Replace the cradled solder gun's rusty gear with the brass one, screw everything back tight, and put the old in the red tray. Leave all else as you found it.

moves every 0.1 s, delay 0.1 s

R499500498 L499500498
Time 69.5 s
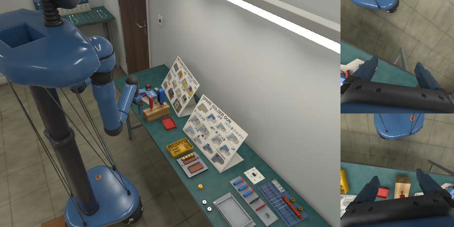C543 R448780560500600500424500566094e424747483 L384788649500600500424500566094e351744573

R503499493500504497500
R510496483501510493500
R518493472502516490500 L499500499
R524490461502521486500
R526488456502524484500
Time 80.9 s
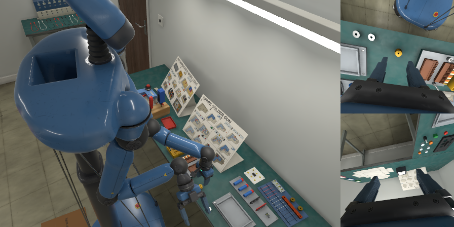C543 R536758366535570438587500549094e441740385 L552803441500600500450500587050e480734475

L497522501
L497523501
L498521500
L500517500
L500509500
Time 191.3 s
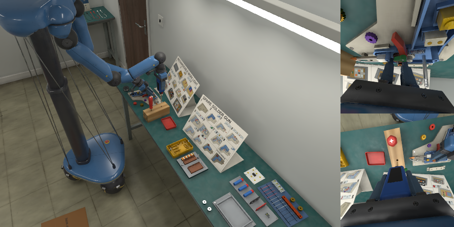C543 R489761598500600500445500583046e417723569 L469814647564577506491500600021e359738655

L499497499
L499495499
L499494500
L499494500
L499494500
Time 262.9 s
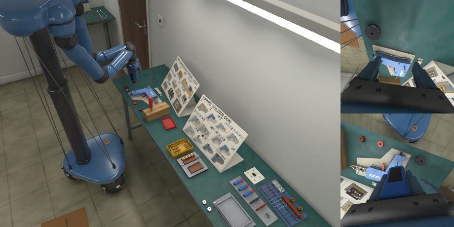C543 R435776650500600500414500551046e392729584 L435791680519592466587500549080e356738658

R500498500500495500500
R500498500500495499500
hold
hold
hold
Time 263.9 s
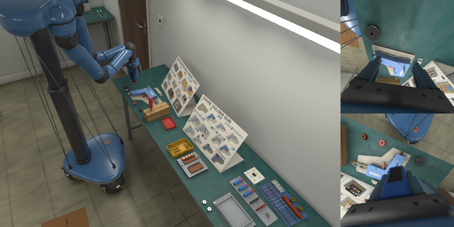C543 R435773650500600500411500546046e392728584 L435792681519592466587500549080e356738658

R524480484502506499500 L493501497501487506500
R534487477502508498500 L489503495501480509500
R540492473502509498500 L487503494501475511500
R542495471503510498500 L485503493502473512500
R542495471503510497500 L485502494503472511500
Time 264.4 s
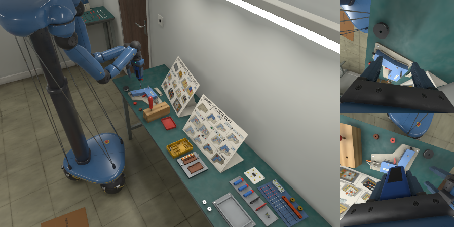C543 R449764641503600503417501556046e398728581 L431793679516595472568510572073e352738656

R541495471503510497500 L485502494503472510500
R540494471503510497500 L485503494503472509500
R536495468501510499500 L485503494503472509500
R533495464500510501500 L485502494504471508500
R530495460498509502500 L485503494504471507500
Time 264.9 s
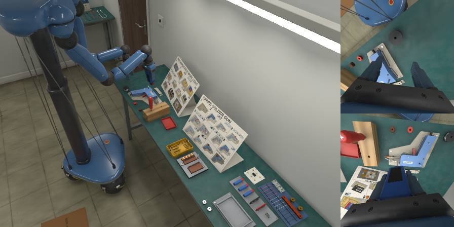C543 R472762625507599507430500571046e406727575 L423794675509598485519513597073e344738652

R527495457497508503500 L485503493504471507500
R525495456496508504500 L485502494505471506500
R523496459496508504500 L485504494505472505500
R515502472497505502500 L489508495504478503500
R507507487498503500500 L492513497503485502500
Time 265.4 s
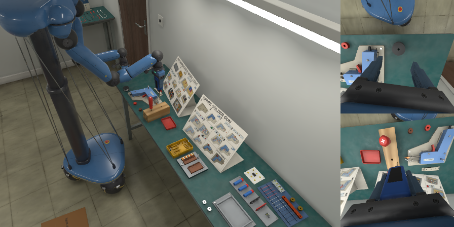C543 R487760602501600501442500582046e416723570 L415796672502600497463504593073e337737651

R502505496 L495519499502493501500
R499501500500500500500 L498521500
R499499501 L499513500
L500504500
hold
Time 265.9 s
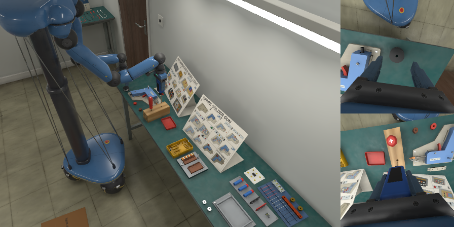C543 R489762598501600500444501583046e417723569 L412805671500600500451500587073e335736652

hold
hold
hold
R499500500
R499502500
R500503500
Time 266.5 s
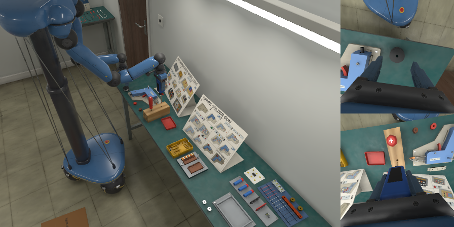C543 R489762598501600500444501583046e417723569 L412805671500600500451500587073e335736652

R500504500
R500504500
R499504500
R499503500
R499503500
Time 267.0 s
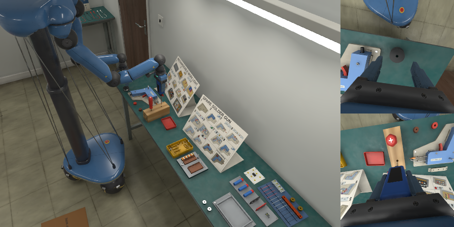C543 R489765598501600500444501583046e416724568 L412805671500600500451500587073e335736652

R500504500
R500504500
R500503500
R499503500
R499504500
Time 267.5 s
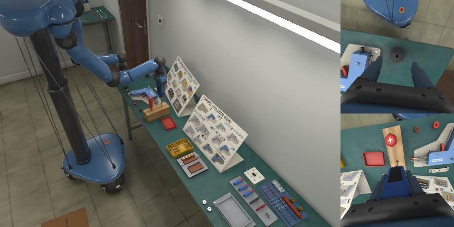C543 R489768598501600500444501583046e416724568 L412805671500600500451500587073e335736652

R499504500
R500503500
R500503500
R500502500
hold
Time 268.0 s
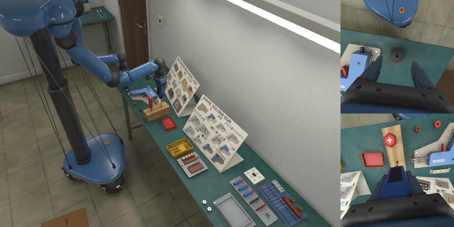C543 R489771598501600500444501583046e415724568 L412805671500600500451500587073e335736652

hold
hold
R499507500
R499516500
R500520500
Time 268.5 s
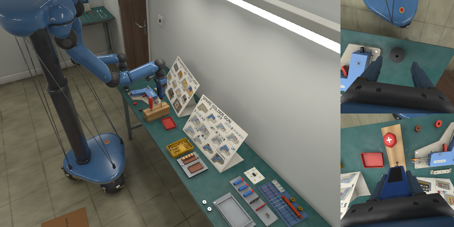C543 R489774598501600500444501583046e415724568 L412805671500600500451500587073e335736652

R500519500
R500515500
R500512500
R499508500
R499504500
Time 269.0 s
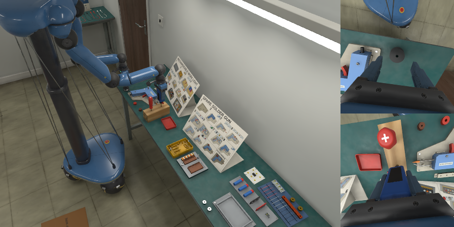C543 R489783598501600500444501583046e414725568 L412805671500600500451500587073e335736652

R499503500
R500504500500500500525
hold
hold
hold
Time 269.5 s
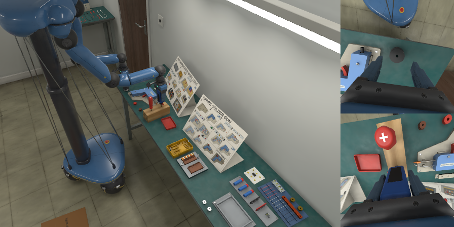C543 R489785598501600500444501583062e415725568 L412805671500600500451500587073e335736652

hold
hold
hold
hold
hold
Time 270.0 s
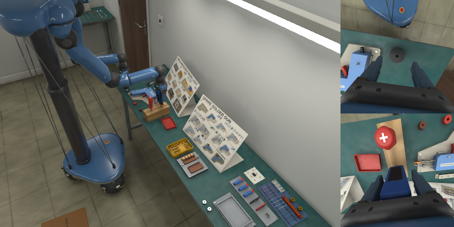C543 R489785598501600500444501583071e414725568 L412805671500600500451500587073e335736652

R500498500
R500491500
R500484500
R500481500
R499479500
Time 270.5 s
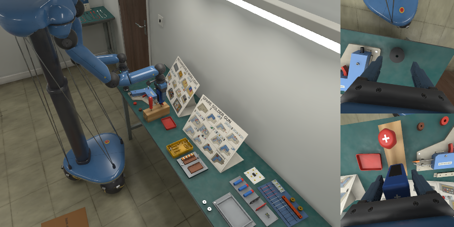C543 R489780598501600500444501583071e414725568 L412805671500600500451500587073e335736652

R499476500
R500473500
R501471500
R500471500
R500476500
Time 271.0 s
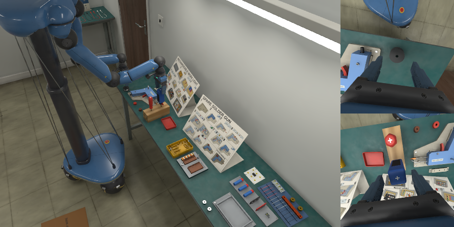C543 R489766598501600500444501583071e416724568 L412805671500600500451500587073e335736652

R500484500
R500492500
hold
hold
hold
L500507500500499500492
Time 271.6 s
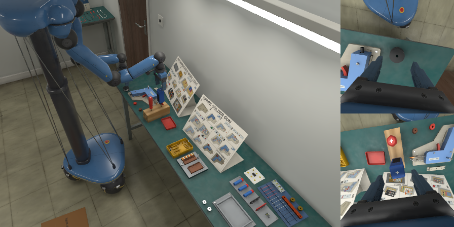C543 R489760598501600500444501583071e417723569 L412805671500600500451500587073e335736652

L500516500
L500523500
L500527500
L500525500
L500520500
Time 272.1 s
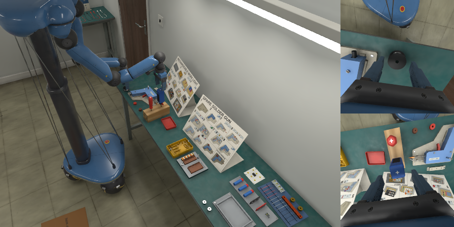C543 R489760598501600500444501583071e417723569 L412816671500600500450500587065e337737652

L500514499
L499510499
hold
hold
hold
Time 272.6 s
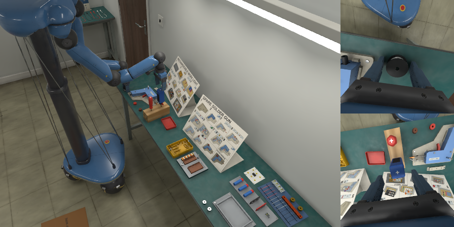C543 R489760598501600500444501583071e417723569 L412822671500600500450500587065e339737653

L500500500
L500500500500500500494
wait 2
L500500500500500500494
hold
L500500500500500500494
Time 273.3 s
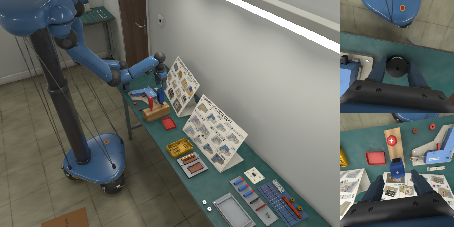C543 R489760598501600500444501583071e417723569 L412822671500600500450500587054e339737652

hold
L500499500500500500494
hold
hold
L500498500
L500489500
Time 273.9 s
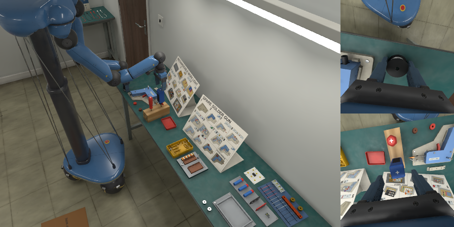C543 R489760598501600500444501583071e417723569 L412822671500600500450500587049e339737653

L499481500
L499486500
L500494500
hold
hold
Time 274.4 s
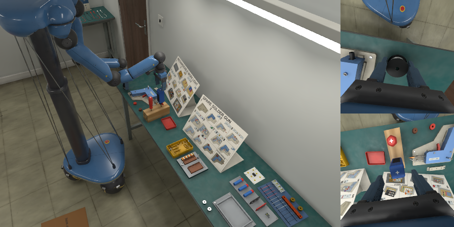C543 R489760598501600500444501583071e417723569 L412816671500600500450500587049e337737652

L500488500
L500474500
L502464499
L506461498
L517469496
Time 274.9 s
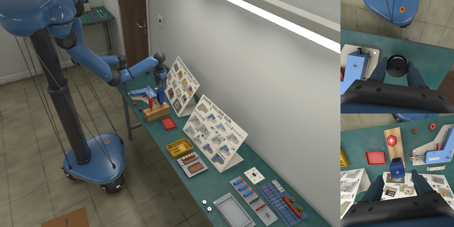C543 R489760598501600500444501583071e417723569 L413806671500600500450500587049e336737652

L527481494
L536491493
L541497492
L542500491
L542499490
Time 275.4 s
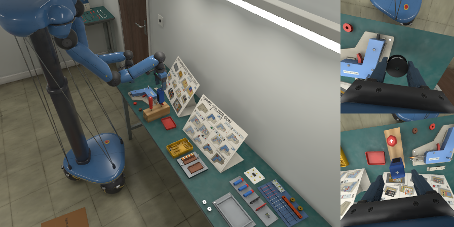C543 R489760598501600500444501583071e417723569 L428797668500600500450500587049e349738655

L542498490
L541498491
L541499491
L540500491
L530503494
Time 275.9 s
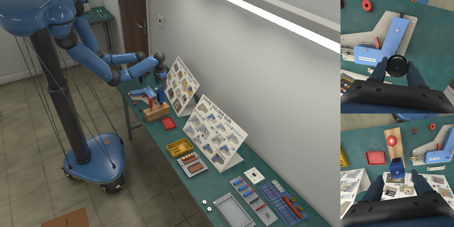C543 R489760598501600500444501583071e417723569 L452797662500600500450500587049e372736657

L517505496
R499499500 L506503498
hold
L499499500
hold
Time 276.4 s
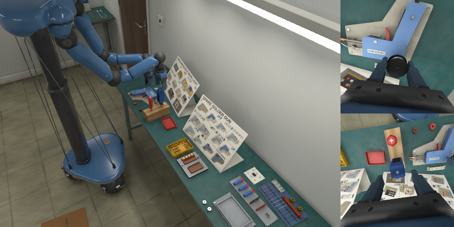C543 R489760598501600500444501583071e417723569 L461799661500600500450500587049e381733657

hold
hold
L500501500
L499503500
L499504500
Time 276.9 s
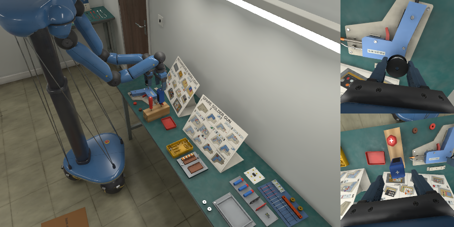C543 R489760598501600500444501583071e417723569 L461799661500600500450500587049e381733657

L499504499
L499504499
L499505500
L500505500
L500505500
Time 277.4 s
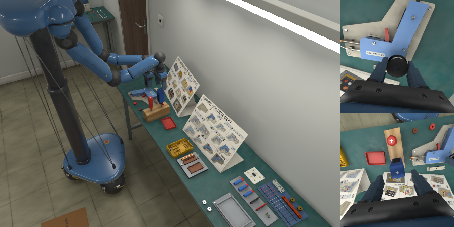C543 R489760598501600500444501583071e417723569 L461802660500600500450500587049e381733657

L500504500
L499504500
L500504500
L500505500
L500504500
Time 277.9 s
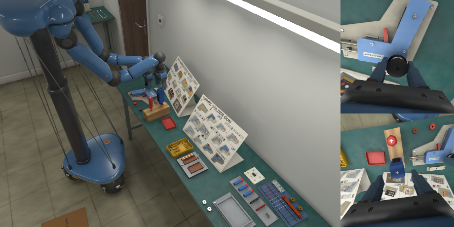C543 R489760598501600500444501583071e417723569 L461805660500600500450500587049e382733657

L500504500
L500505500
L500505500
L499504500
L500504500
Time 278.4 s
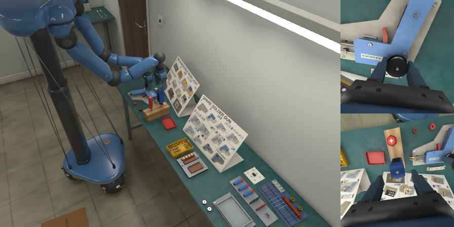C543 R489760598501600500444501583071e417723569 L461808660500600500450500587049e382733657

L500505500
L500504500
L499503499
hold
L499500500
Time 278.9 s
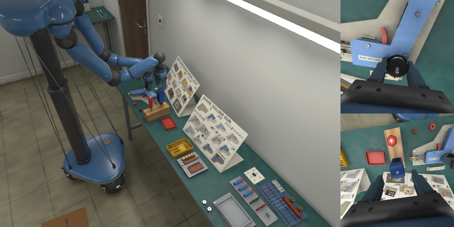C543 R489760598501600500444501583071e417723569 L461811660500600500450500587049e383733657

hold
hold
L500500500500500500512
hold
hold
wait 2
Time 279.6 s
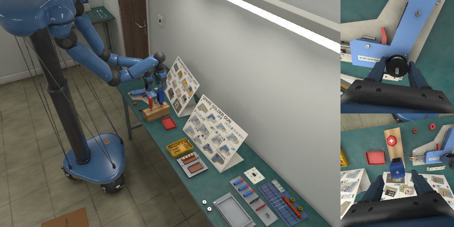C543 R489760598501600500444501583071e417723569 L461811660500600500450500587061e383733657

hold
L500495500
L500484500
L500474500
L499470500
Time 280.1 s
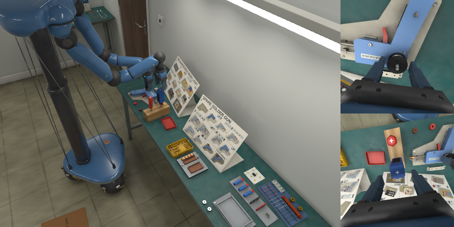C543 R489760598501600500444501583071e417723569 L461807660500600500450500587061e382733657

L497472496
L490481486
L483491475
L478499465
L474503460
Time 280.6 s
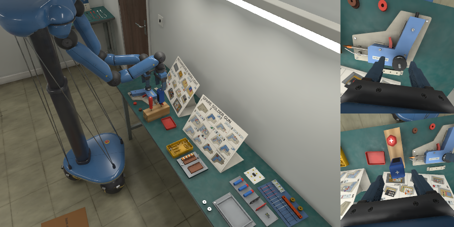C543 R489760598501600500444501583071e417723569 L456796653500600500450500587061e376735655

L473504459
L473505460
L473505460
L476507463499500501494
L482511472
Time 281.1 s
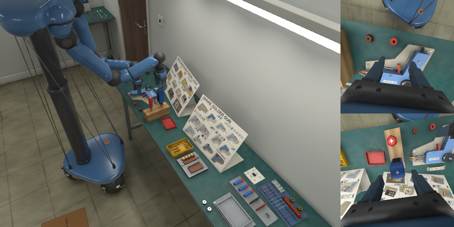C543 R489760598501600500444501583071e417723569 L441799630500600501450500587061e365737652

L488516482
L494521492
L498520498
L500511500500500499494
hold
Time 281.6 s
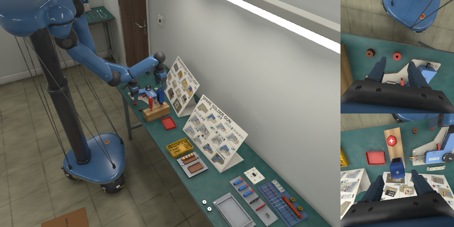C543 R489760598501600500444501583071e417723569 L436808623499600500450500587055e363737652

L500499500499501500494
hold
L500500500500500500500
hold
hold
L500506500500500500494
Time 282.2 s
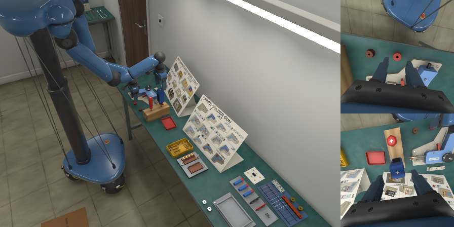C543 R489760598501600500444501583071e417723569 L437808623500600500451500587043e363737652

L500513500
L499518500
L499521500
L500519500
L500515500
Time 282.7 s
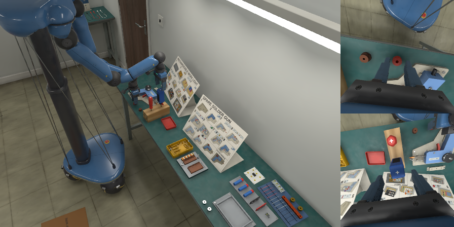C543 R489760598501600500444501583071e417723569 L436817624500600500451500587037e364737651

L500510500
L500507500
L500504500
hold
hold
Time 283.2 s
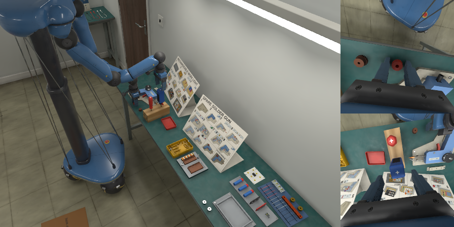C543 R489760598501600500444501583071e417723569 L437822624500600500451500587037e366737651

L500499500500500500462
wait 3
L499500500
hold
L500498499
L500489499
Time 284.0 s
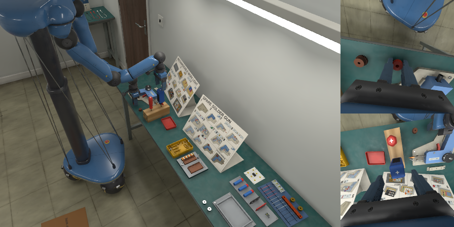C543 R489760598501600500444501583071e417723569 L436822624500600500451500587024e366737651

L500482500
L499487500
hold
hold
hold
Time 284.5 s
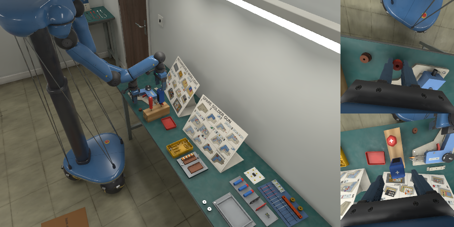C543 R489760598501600500444501583071e417723569 L436816623500600500451500587024e364737651

L501481500500480500500
L501464501500460500500
L502462504500454500500
L504467508500455500500
L509476514500458501500
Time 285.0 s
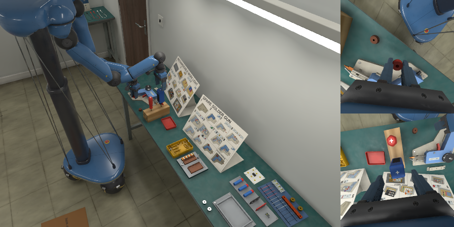C543 R489760598501600500444501583071e417723569 L437803624501600499412501548024e362738652

L515486521501462501500
L519493528501464500500
L521498532500465500500
L522501533500465500500
L522501533501465500500
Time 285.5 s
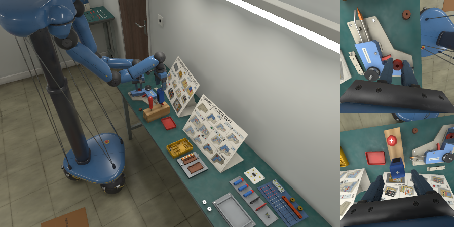C543 R489760598501600500444501583071e417723569 L447797638500600499402499478024e367737653

L522500533501466499500
L522500533501466499500
L521500533500465500500
L520501531500467500500
L513505519501479500500
